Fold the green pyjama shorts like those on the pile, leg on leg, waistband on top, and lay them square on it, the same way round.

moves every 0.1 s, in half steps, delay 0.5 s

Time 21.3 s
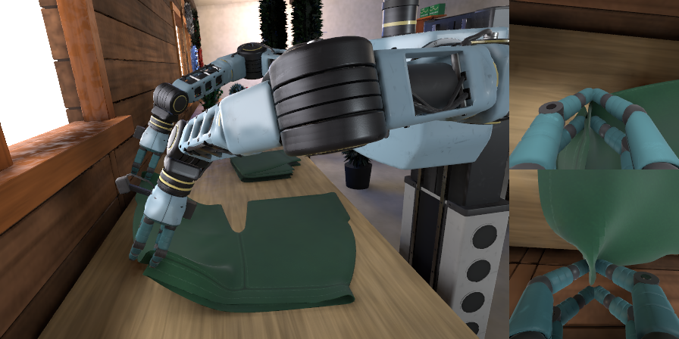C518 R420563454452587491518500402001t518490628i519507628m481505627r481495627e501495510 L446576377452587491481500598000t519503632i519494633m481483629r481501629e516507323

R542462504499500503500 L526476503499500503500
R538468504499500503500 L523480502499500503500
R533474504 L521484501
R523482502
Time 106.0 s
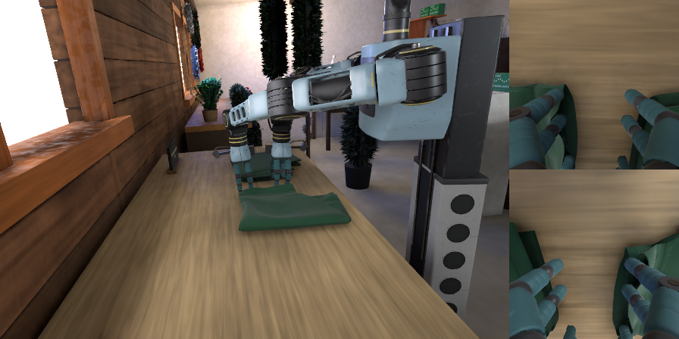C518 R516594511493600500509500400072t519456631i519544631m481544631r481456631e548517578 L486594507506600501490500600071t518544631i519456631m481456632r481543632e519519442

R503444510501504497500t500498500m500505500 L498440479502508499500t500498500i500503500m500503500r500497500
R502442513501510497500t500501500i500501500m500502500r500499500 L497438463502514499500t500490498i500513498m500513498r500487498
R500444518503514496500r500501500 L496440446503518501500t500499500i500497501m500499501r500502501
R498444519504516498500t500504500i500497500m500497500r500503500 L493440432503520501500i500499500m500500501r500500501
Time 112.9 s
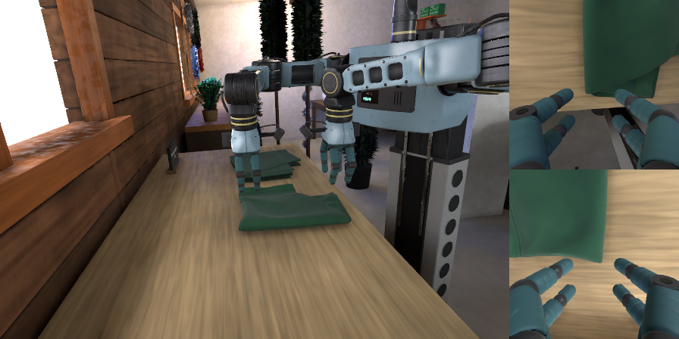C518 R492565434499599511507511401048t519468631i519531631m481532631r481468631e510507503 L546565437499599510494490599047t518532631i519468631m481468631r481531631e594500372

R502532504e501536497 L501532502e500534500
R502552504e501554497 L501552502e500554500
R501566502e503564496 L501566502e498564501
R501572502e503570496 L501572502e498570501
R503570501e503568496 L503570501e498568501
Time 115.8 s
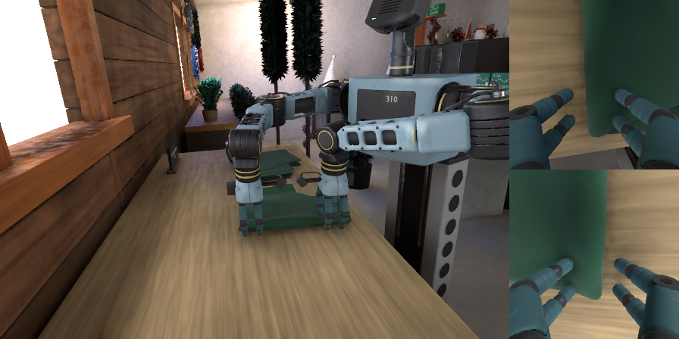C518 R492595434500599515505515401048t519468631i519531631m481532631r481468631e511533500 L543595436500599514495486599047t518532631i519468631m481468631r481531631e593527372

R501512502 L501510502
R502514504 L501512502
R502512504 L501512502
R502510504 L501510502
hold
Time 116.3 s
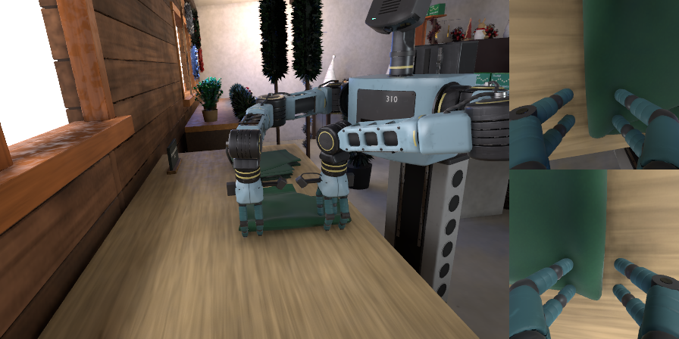C518 R492595434499599514505515401048t519468631i519531631m481532631r481468631e511533500 L543595436499599515495485599047t518532631i519468631m481468631r481531631e593527371

R502508504502500499500m500501500 Lr500501499
R502506504 L501506502
Ri500501501r500499501
L501504502t501500499
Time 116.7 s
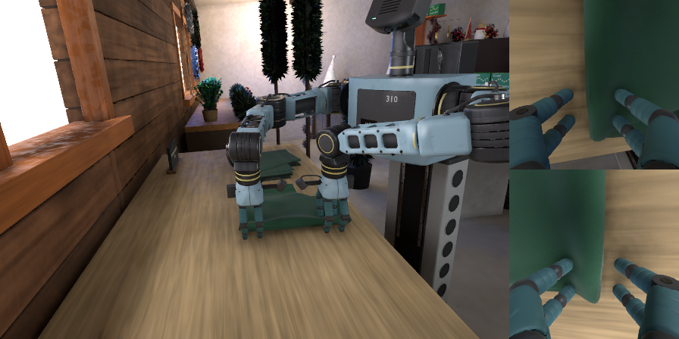C518 R492597434499599514505514401048t519468631i519531631m481532631r481468631e512534500 L543597436499599515495485599047t518532631i519468631m481468631r481532631e593528371

R502504504i500501501m500501501
Rt500500501
Ri500502501r500498500 Lr500500501
Lt500500501m500499501
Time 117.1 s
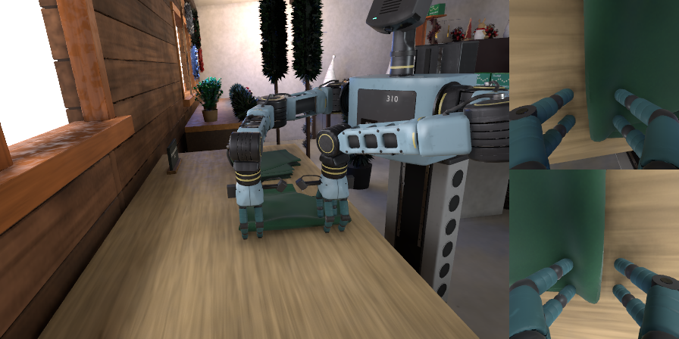C518 R492597434499599514504514401048t519468631i519531630m481532631r481469631e512534499 L543597436499599514495486599047t518532631i519468631m481468631r481532631e593528372

hold
hold
Rm500501500
Rt500500499
hold
Lt499500500
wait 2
L501504502500500500500r500499500
R502506504500498500500 L501506502497502499500
Rt500503500i500495499m500495499r500505499 Lt500496499i500505499m500505499r500494499
R503504505t500509498i500486497m500486497r500514497 L500504504498500501500t500491498i500514497m500514497r500486497
R502504508502500499500t500516496i500474493m500475493r500525493 L501504506t500484496i500524493m500524493r500476493
R500504509504500500500t500523493i500467487m500468487r500533487 L502502508503500501500t500477493i500531488m500532488r500468488
R502502508t500520494i500473489m500474489r500528489 L502504508t500480494i500526490m500526490r500472489
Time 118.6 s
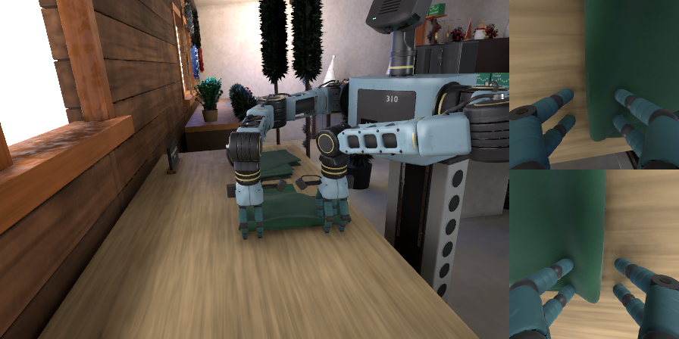C518 R492597434499599514505514401048t519468631i519532631m481532631r481468631e512534499 L543597436499599514495486599047t518532631i519468631m481468631r481532631e593528372

R502504508504500500500t500511498i500487496m500486496r500516495 L502504508504500500500t500489497i500513496m500513496r500486495
R502504508504500500500t500505500i500496500m500492499r500511497 L502506508504500500500t500495500i500504501m500507499r500491498
R500504509506500499500t500502501i500500502m500496501r500507499 L502504508506500499500t500498501i500500502m500503501r500496500
R501504511507500501500i500499501 L503504510506500499500r500495500
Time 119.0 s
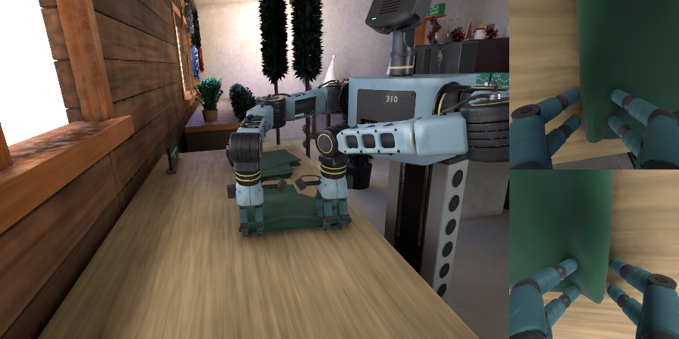C518 R492597434499599515505515401028t519476629i519520629m481520629r481478629e511534500 L543597436499599513495487599028t518524629i519480629m481480629r481522629e592528372

R499506512509500500500t500502501i500500501m500497500r500506500 L503504510506500499500t500498501i500501501m500503500r500497500
R499504512509500500500t500506499i500493498m500490497r500512497 L501504511507500501500t500494499i500508498m500509497r500491497
R499504512509500500500t500508498i500489496m500486495r500515495 L501504511509500500500t500493498i500510496m500512496r500489496
R499506512512500501500t500514494i500480490m500477489r500523488 L501506511511500499500t500487495i500519491m500520491r500481491
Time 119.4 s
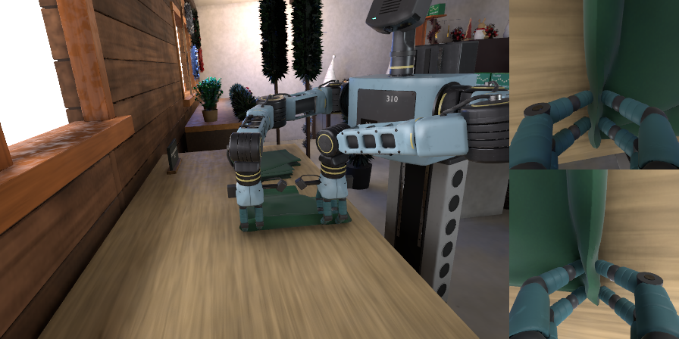C518 R492597435499599517505517402006t519486628i519508626m481511627r481486628e512534500 L543597437499599515495485599006t518514627i519491626m481489627r481512627e592528372

R499506512513500500500t500516493i500478488m500475487r500526486 L501506511512500501500t500484493i500523488m500524487r500477488
R499506512512500501500t500517492i500477487m500474485r500528484 L501506511512500501500t500483492i500524487m500525486r500475486
R499504512509500500500i500477487m500474485 L501504511512500501500m500526486r500475486
Rr500529484 L502504508511500499500r500475486
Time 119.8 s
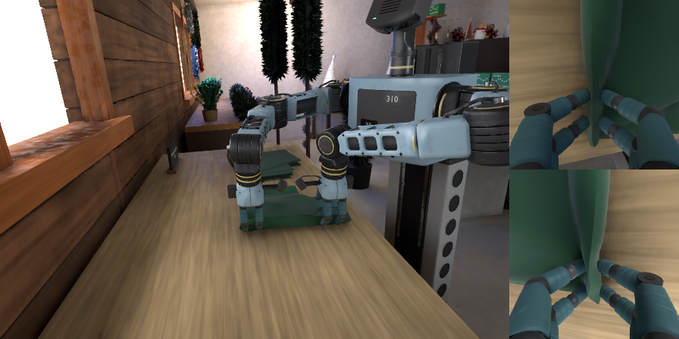C518 R492597436499598521505521402008t519486629i519510628m481513629r481487629e512534498 L543597438499598519495481598008t518513629i519489629m481488629r481511628e593529372

hold
R499504507
Lt501483492m500525485r500474485
Li500523487
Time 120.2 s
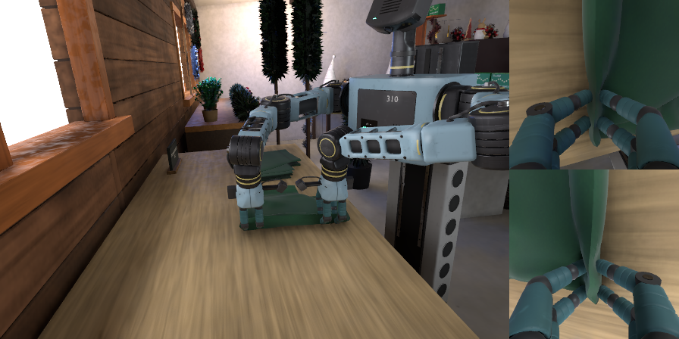C518 R492597437499596527505527404003t519488629i519508627m481510628r481487629e514534495 L543597439498597525496475597004t518512629i519491628m481490628r481510628e595531371

L501504506
hold
hold
hold
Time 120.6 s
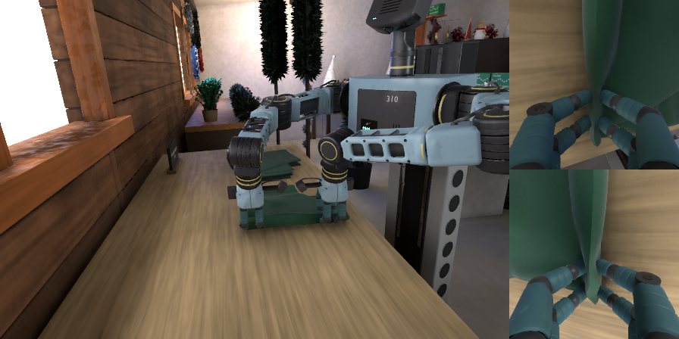C518 R492597438499596530505530405003t519489629i519508627m481510628r481487629e515534494 L543597440498596529496471596004t518512629i519491628m481490629r481511628e596532370

hold
L502506504
hold
hold
L502504504
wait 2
R499500507 L501500506
R498496510498500501500 L502496508497500499500
R497488513 L502488513
R497478517496502500500 L502480517496500500500
R500468522 L500470522
R499460530496502500500i500476486 L501460529496500500500i500523487
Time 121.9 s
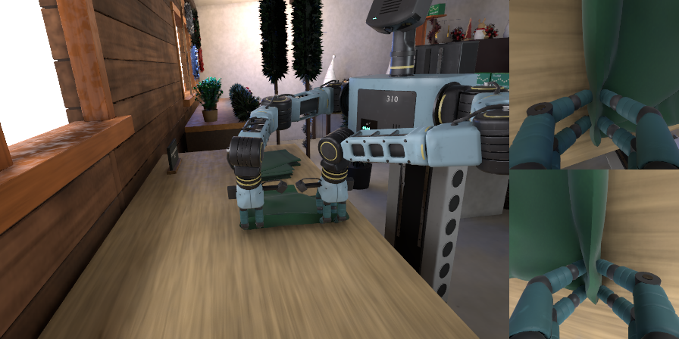C518 R492597438499596530505530405003t519489629i519508627m481510628r481487630e515534495 L543597440498596530496470595004t519512629i519491628m481490629r481511628e596532370

R500452536496500500500 L502452535
R499446543 L501448542497500499500
R499440552497500499500t500517492 L498442550
R496438560 L498440559
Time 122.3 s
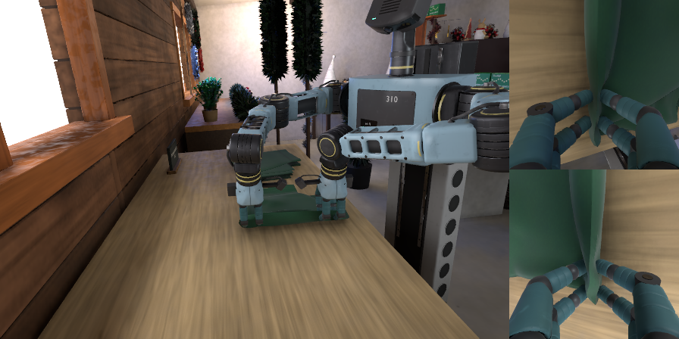C518 R492595439498596528505529404003t519489629i519508627m481510628r481488629e513533497 L543595442498596528496472596004t519512629i519492628m481490629r481510629e595531370

R497436566 L499436565
R497434571m500474485e480466568 L499436570
R496434573e486452570 L498436572
R497436575e490446565 L498438572
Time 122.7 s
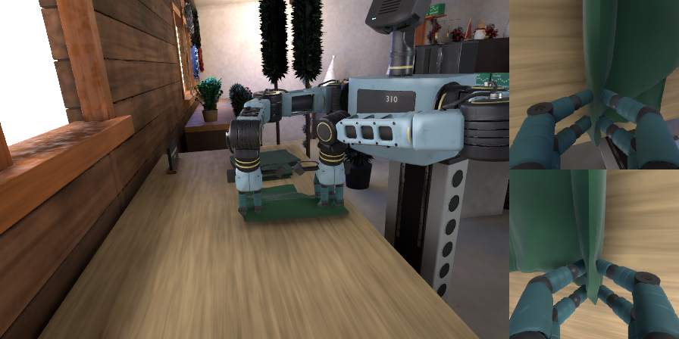C518 R492588444498596526505526404002t519489629i519507627m481510628r481488629e509530504 L542588447498596526496474596004t519512629i519492628m481490629r481510629e591528372

R498440572e495450565 L499442570
R498444568e500450563 L500446567500500500500
R497450562e502460553 L498452559
R497456553e504468547 L499460552
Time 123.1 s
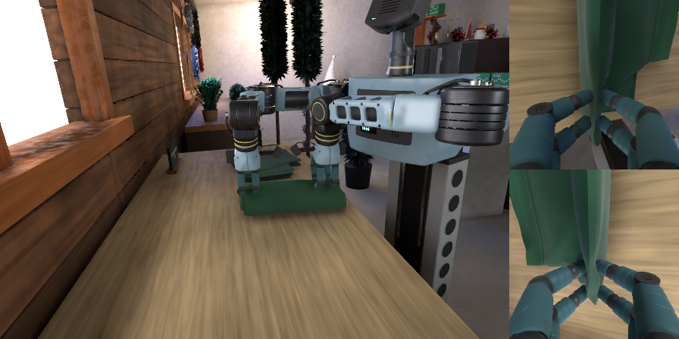C518 R491578454498597525504525403002t519489629i519508628m481510628r481488629e505526515 L542578457499597526496474596004t519512629i519492628m481490629r481510629e585523377

R500466540e504478534 L500468540
R501476529e504480522 L503478528
R502486517 L503488514
hold
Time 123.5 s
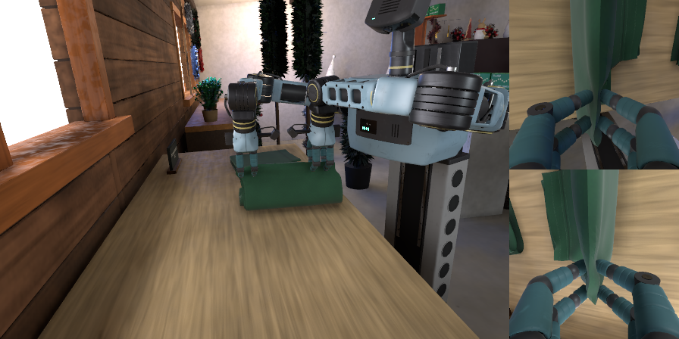C518 R490569465498597525504525403002t519489629i519508628m481510628r481488629e504517526 L541569468499597526495474597004t519512629i519492628m481490629r481510629e578518385

hold
hold
hold
hold
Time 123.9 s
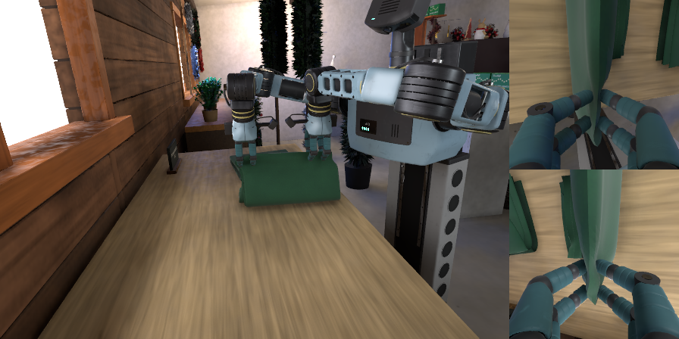C518 R490564472498597525504525403002t519489629i519508628m481510628r481488629e504513533 L541564474499597526495474597004t519512629i519492628m481490629r481510629e574514391

R503494501 L503496501
R503486501e498488496 L503486501e500484500
R502472499e498474496 L503472501e500468500
R502456499e498456496 L503456501e502452499
R503440501e500446496 L504442500e502444499
R503426501e503438496 L504428498e503438501
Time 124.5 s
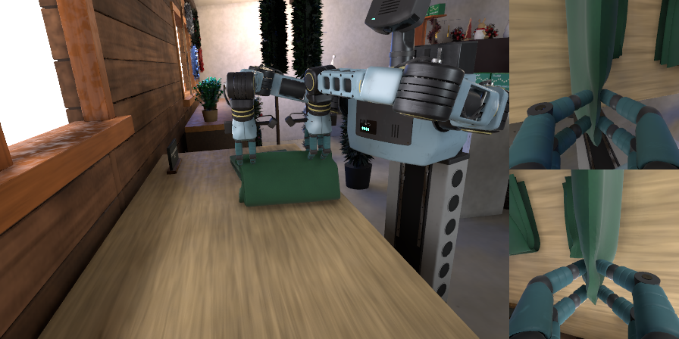C518 R490564472499597526504526403002t519489629i519508628m481510628r481488629e505512533 L541564474499597526495474596004t519512629i519492628m481490629r481510629e574514391

R503432501e501442497 L504432498e502442499
R502434499e500442496 L503434501e500442500
R502440499e500444496 L503440501e500444500
R502442499e500446496 L503444501e500446500
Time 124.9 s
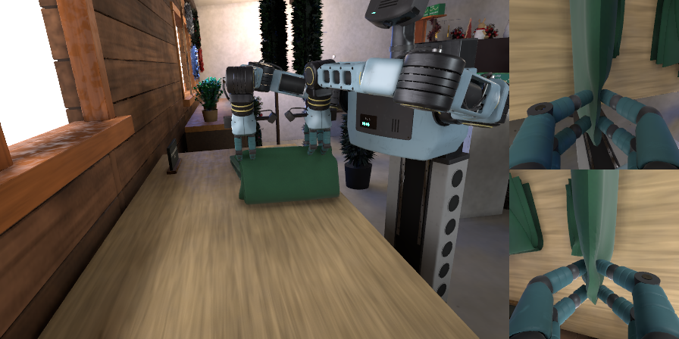C518 R490559472499597526504526403002t519489629i519508628m481510628r481488629e504508533 L541559475499597526495474596004t519512629i519492628m481490629r481510629e574510391

R503448501e501448497 L504448500e500450500
R503448501e499450498 L504448500e500452500
R503446501e499450498 L504448500e499450498
R503444501e498446496 L502444499e499446498
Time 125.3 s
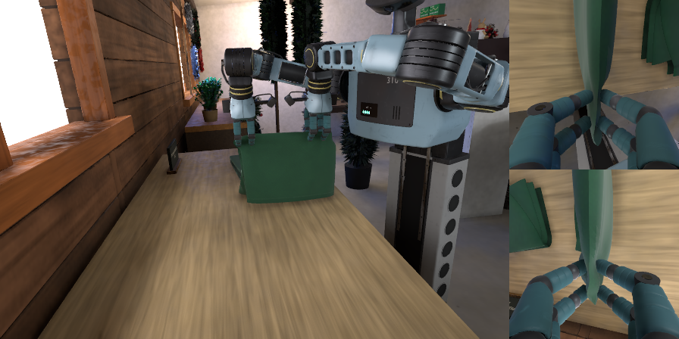C518 R490548472499597526504526403002t518489629i519508628m481510628r481488629e505499533 L541548474499597526495474596004t519512629i519492628m481490629r481510629e574501391

R503440501e500442496 L502440499e500442500
R503440501e500444496 L502442499e500444500
R502444499e500446496 L504444500e500446500
R504452498e498450496 L504454500e499450498
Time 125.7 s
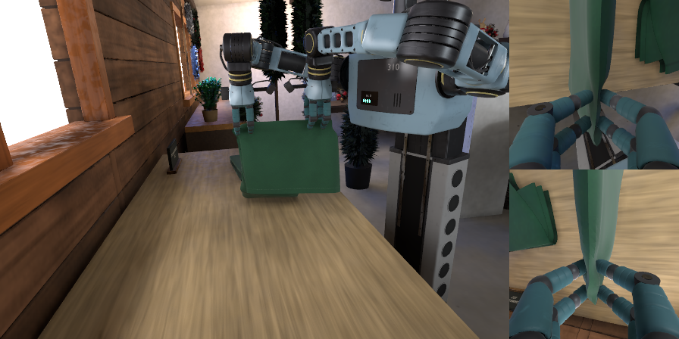C518 R490540472499597526504526403002t518489629i519508628m481510628r481488629e505490533 L541540475499597526495474596004t519512629i519492628m481490629r481510629e574492391

R504468498e498460496 L504468500e499462498
hold
R503492501
hold
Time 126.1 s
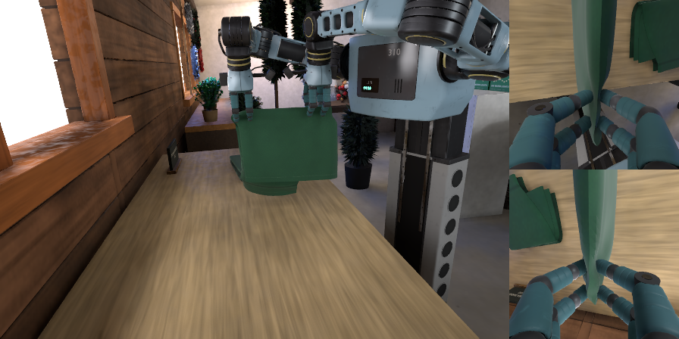C518 R490531472499597526504526403002t518489629i519508628m481510628r481488629e505481534 L541531474499597526495474596004t519512629i519492628m481490629r481510629e574483391

hold
hold
hold
hold
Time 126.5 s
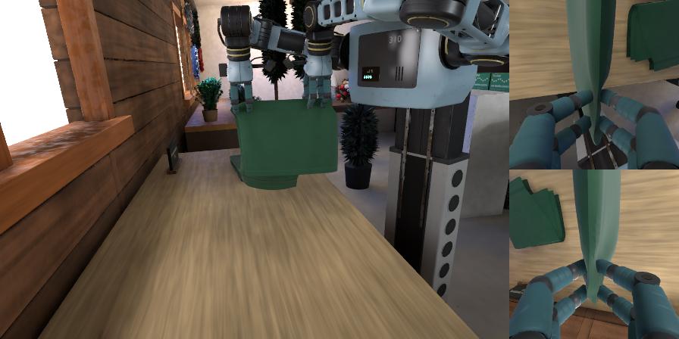C518 R490526472499597526504526404002t518489629i519508628m481510628r481488629e504474533 L541526474499597526495474596004t519512629i519492628m481490629r481510629e574476391

hold
hold
hold
hold
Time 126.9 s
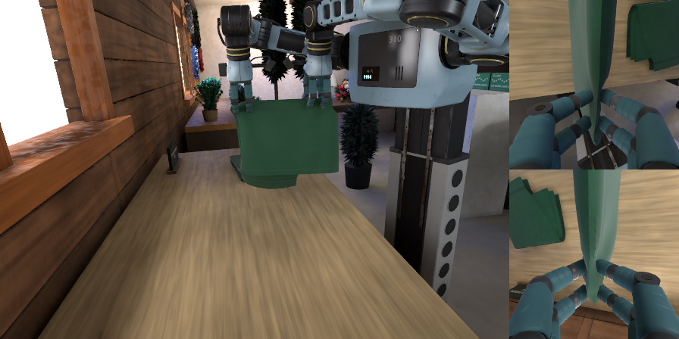C518 R490526472499597526504526403002t518489629i519508628m481510628r481488629e504474534 L541526474499597526495474596004t519512629i519492628m481490629r481510629e574476391

hold
hold
hold
hold
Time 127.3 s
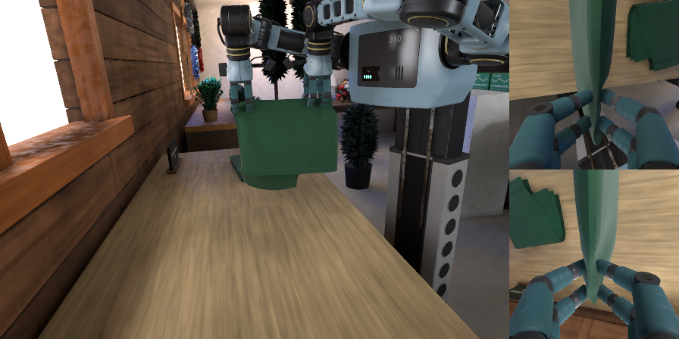C518 R490526472499597526504526403002t518489629i519508628m481510628r481488629e504474534 L541526474499597526495474596004t519512629i519492628m481490629r481510629e574476391

hold
hold
hold
hold
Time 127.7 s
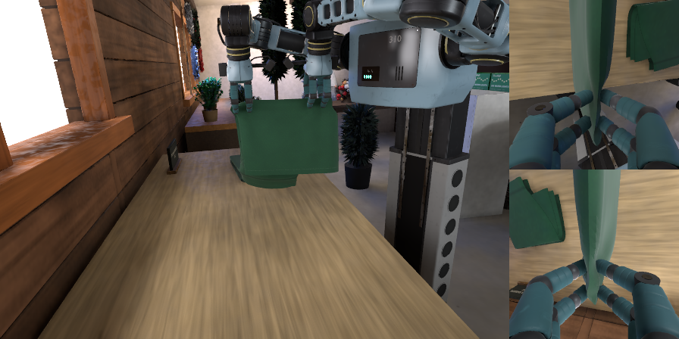C518 R490526472499597526504526403002t518489629i519508628m481510628r481488629e504474534 L541526474499597526495474596004t519512629i519492628m481490629r481510629e574476391

hold
hold
hold
hold
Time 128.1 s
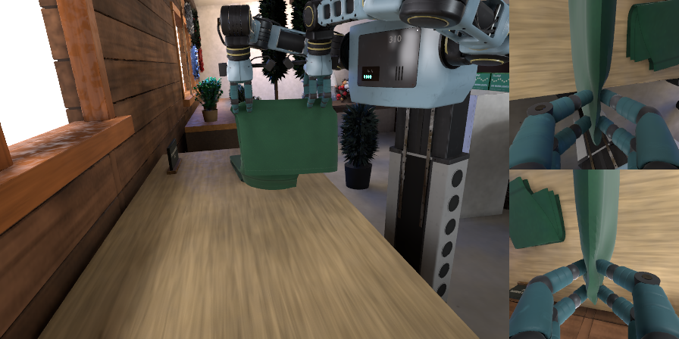C518 R490526472499597526504526403002t518489629i519508628m481510628r481488629e504474534 L541526474499597526495474596004t519512629i519492628m481490629r481510629e574476391

hold
hold
hold
hold
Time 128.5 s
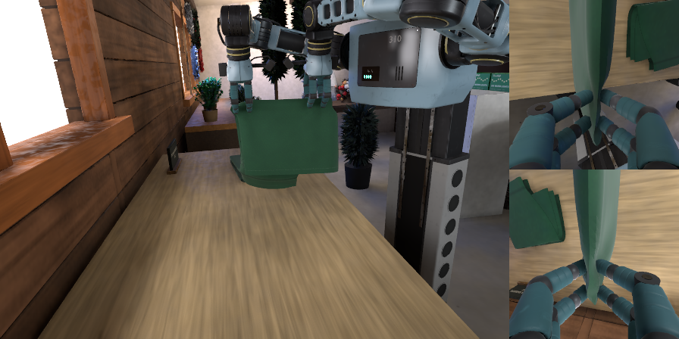C518 R490526472499597526504526403002t518489629i519508628m481510628r481488629e504474534 L541526474499597526495474596004t519512629i519492628m481490629r481510629e574476391

hold
hold
hold
hold
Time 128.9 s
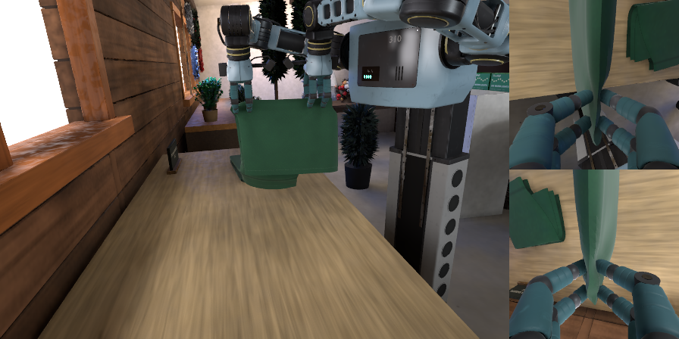C518 R490526472499597526504526403002t518489629i519508628m481510628r481488629e504474534 L541526474499597526495474596004t519512629i519492628m481490629r481510629e574476391

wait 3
R507498505500504500500 L508498498500504500500
R513498512500510500500 L513498496500510500500
R519498520500516500500 L519498493500516500500
R523496524500520500500 L522498491500518500500
R525496528500522500500 L526498489500522500500
R529496530502524499500 L528498488500522500500
R532498533502526499500 L528498488500526500500
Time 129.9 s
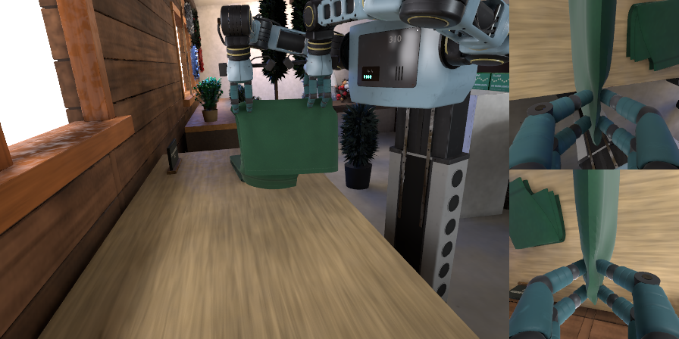C518 R490526473499597526503526403002t518489629i519508628m481510628r481488629e505474534 L541526474499597526496474597004t519512629i519492628m481490629r481510629e574476391

R535498534501526497500 L528498488500528500500
R537498538499528498500 L529498486499530498500
R540498540500530500500 L529498486499530498500
R543498541500532500500 L529498486500532500500
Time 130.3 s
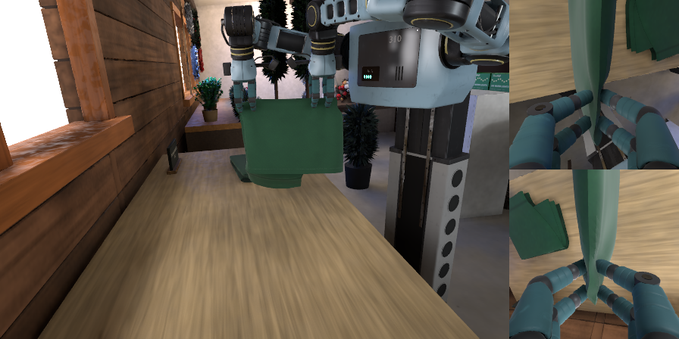C518 R493526476501597525493525404002t518489629i519508628m481510628r481488629e505474537 L544526473502597526506474596004t519512629i519492628m481490629r481510629e575477390

R546498542502534499500 L529500486500534500500
R547498541502536499500e511498544 L529500486500534500500
R550498542501536497500 L527500487500534500500
R553498543501536497500 L527498487500534500500
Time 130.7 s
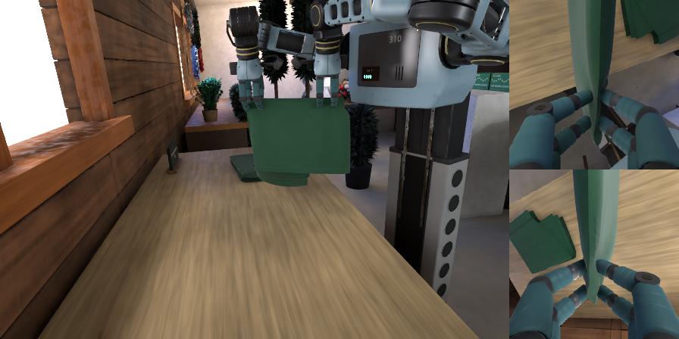C518 R499526482505597525480525405002t518489629i519508628m481510628r481488629e505475543 L548526471506597525521474594004t519512629i519492628m481490629r481510629e576478388

R555496542501536497500 L525498487500536500500
R555498542502534499500 L523498488499536498500
R555498539502534499500 L521500489499534498500
R555498538502534499500 L521500489500534500500
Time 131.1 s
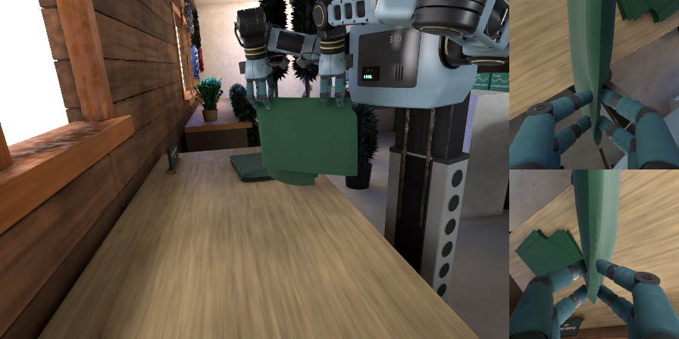C518 R505526488509597524463525411002t518489629i519508628m481510628r481488629e506475551 L552526469510597524537474589003t519512629i519492628m481490629r481510628e577480386

R555498535500534500500 L520500490500532500500
R555498533499532498500 L518498491498532501500
R552498532501530497500 L516498492498530501500
R551498530501528497500 L515498495500528500500
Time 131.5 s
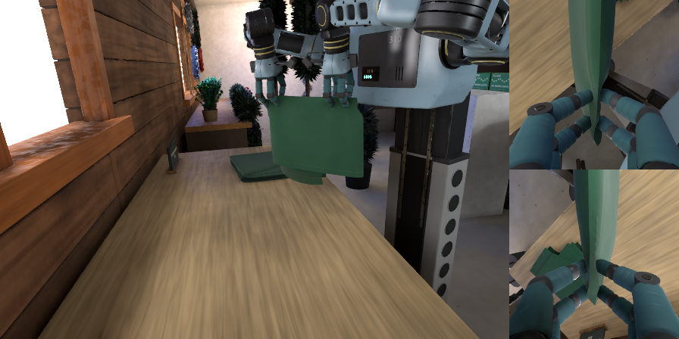C518 R514526495514597521446525419002t518489629i519508628m481510628r481488629e509476559 L556526467515596522553474580003t519512629i519492628m481490629r481510628e578482385

R547498528502528499500 L513498496500526500500
R546498524502526499500 L512498496500524500500e498498501
R542498521502524499500 L512500496500524500500
R538498519502520499500 L510500497500520500500t499482491
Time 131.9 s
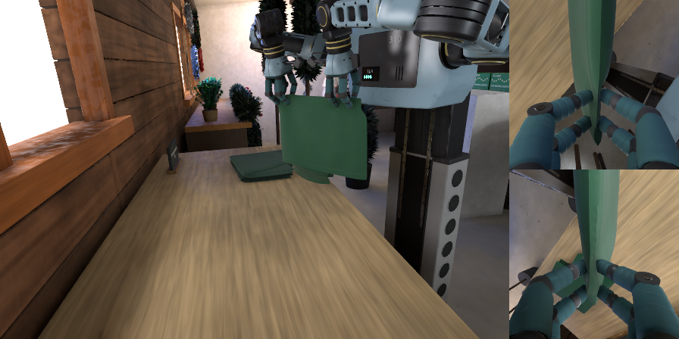C518 R522526500517597518433525430002t518489629i519508628m481510628r481488629e511477566 L559526465518597519567474570003t520512629i519492628m481490629r481510628e578483385

R532498515500518500500 L510500497500518500500m500525485
R523498511 L507498496500512500500
L505498497
hold
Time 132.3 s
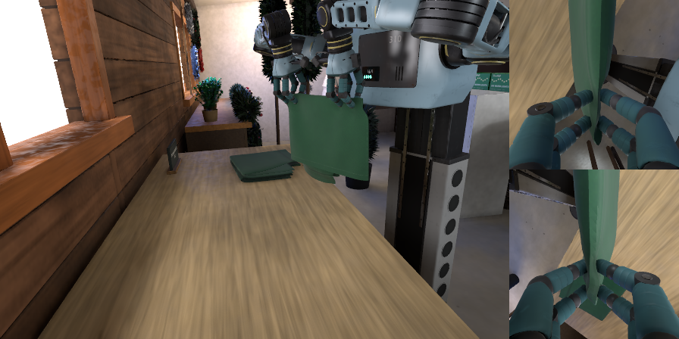C518 R529526505520597516424525441002t518489629i519508628m481510628r481488629e514479571 L560526465521597516576474560003t520512629i519492628m481490629r481510628e577483385

hold
hold
hold
hold
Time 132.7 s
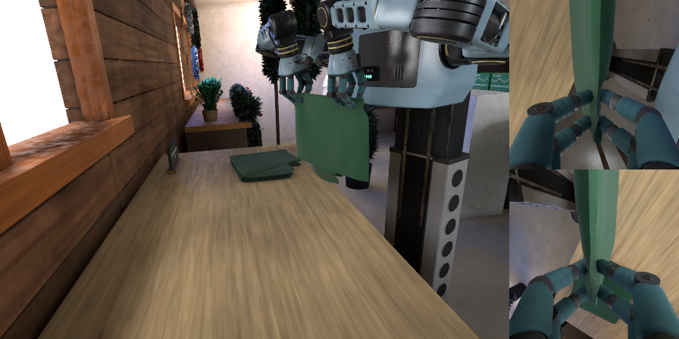C518 R534526507521597514419525448002t518489629i519508628m481510628r481488629e516480575 L561526464522597514581474552003t519512629i519492628m481490629r481510628e576483386

hold
B499497498
B497490494
B493479487
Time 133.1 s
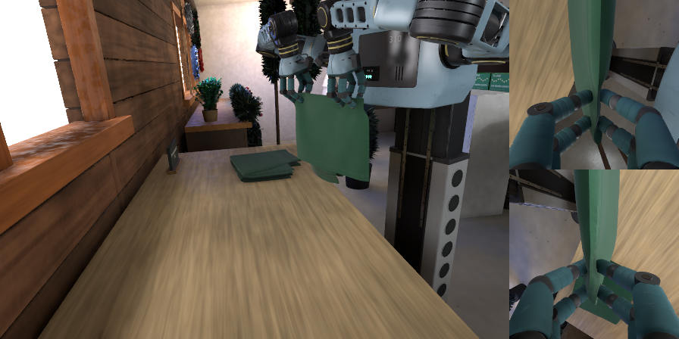C518 R534526507521597514418526448002t518489629i519508628m481510628r481488629e517480575 L561526464522597514581474552003t519512629i519492628m481490629r481510628e576483386

B490469480
B487459474
B484452470
B481446466
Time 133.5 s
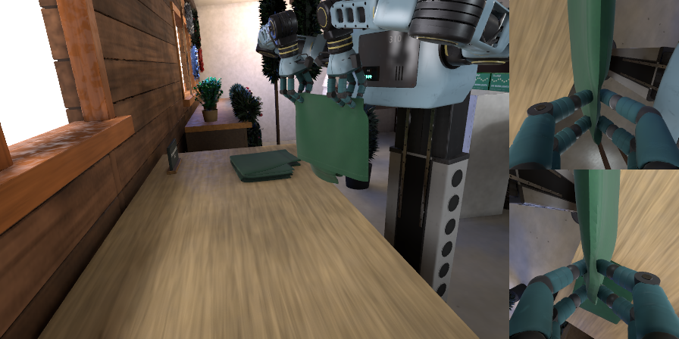C518 R534526508521597514418526449002t518489629i519508628m481510628r481488629e517480576 L561526465522597514582474552003t519512629i519492628m481490629r481510628e576483386

B479442463
Rr500528484 B479439461
Li500524486 B479439461
R503498501 B479440462
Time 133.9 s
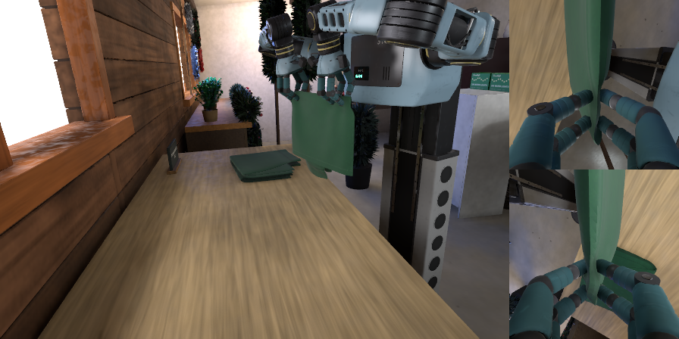C518 R533526527522597513415526454002t518489629i519508628m481509628r481488629e519480593 L557526482523597513585474547003t519511629i519492628m481490629r481510628e568483401

B480444465
B483449468
B486456472
B488465478
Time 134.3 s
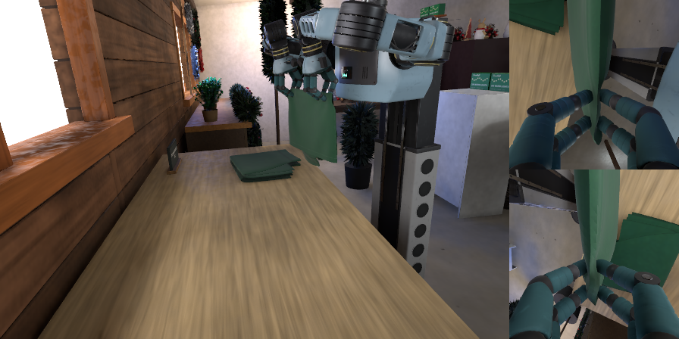C518 R533526561523597510411525463002t518489629i519508628m481509628r481488629e527480627 L553526514524597510589474537003t519511629i519492628m481490629r481510628e556483431

B491475484
B495485490
hold
hold
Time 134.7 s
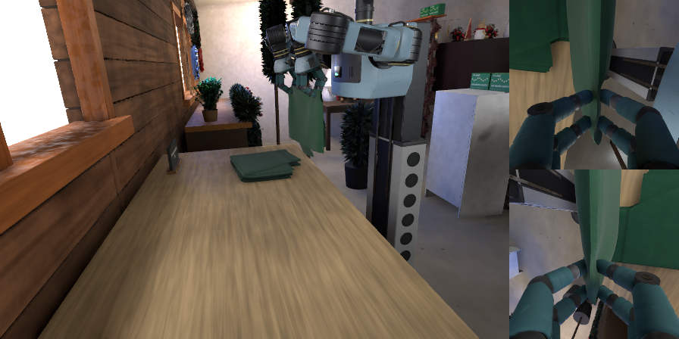C518 R537526594524597508407525472002t518489629i519508628m481510628r481488629e537480660 L552526545525597507592474528003t519511629i519492628m481490629r481510628e546483461

hold
hold
hold
hold
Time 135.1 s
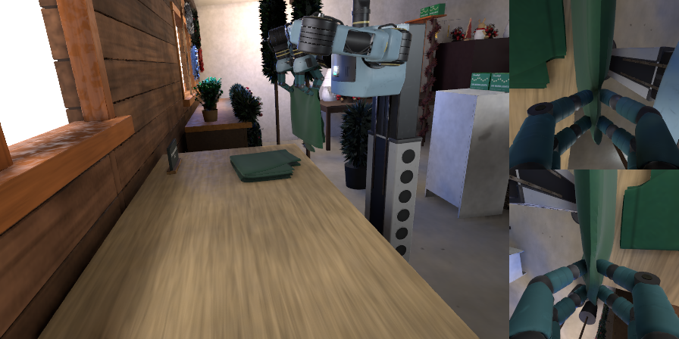C518 R540526606525597507406525476002t518489629i519508628m481510628r481488629e543479675 L552526557525597506593474524003t519511629i519492628m481490629r481510628e543483476

hold
hold
R502498495
hold
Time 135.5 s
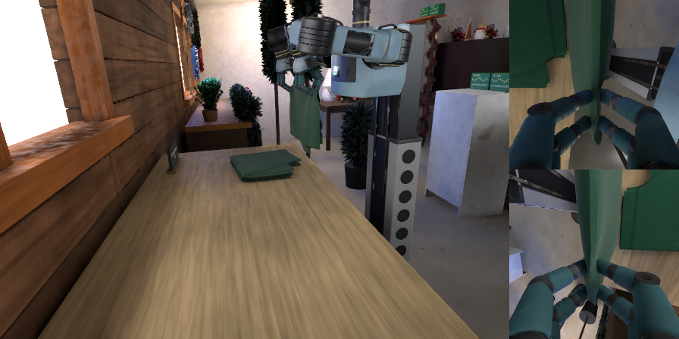C518 R539526605525597507406526476002t518489629i519508628m481510628r481488629e544480675 L552526556525596506593474524003t519511629i519492628m481490629r481510628e542483477

hold
hold
hold
hold
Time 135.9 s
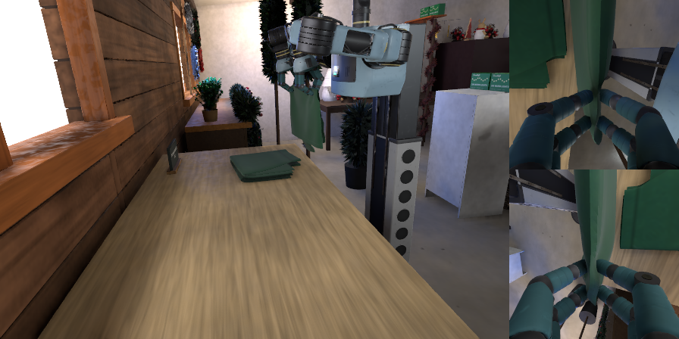C518 R540526606525597507406526476002t518489629i519508628m481510628r481488629e544480676 L552526556525597506593474524003t519511629i519492628m481490629r481510628e542483477

hold
hold
hold
hold
